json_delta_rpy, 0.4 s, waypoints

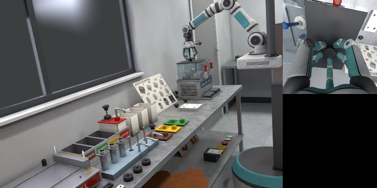R 631 -41 363, -1 0 -100, 70 71 -1, 43, tips 0 -30 146, 28 -9 146, 18 24 146, -17 23 146, -28 -9 146. Base. Camera -358 2139 616, 57 -79 -21, -82 -56 -14

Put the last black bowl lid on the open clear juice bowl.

{"arm": {"position": {"x": -0.2, "y": -0.3, "z": 10.9}, "grip": 0.30, "thumb": {"thumb_x": 0.0, "thumb_y": -3.7, "thumb_z": 1.4}, "index": {"index_x": 3.8, "index_y": -1.2, "index_z": 0.7}, "middle": {"middle_x": 1.4, "middle_y": 2.9, "middle_z": 1.1}, "ring": {"ring_x": -2.3, "ring_y": 3.1, "ring_z": 0.9}, "little": {"little_x": -4.2, "little_y": -1.2, "little_z": 1.1}}, "base": {"forward": 0.0, "left": 0.1, "turn_left": 0.0}}
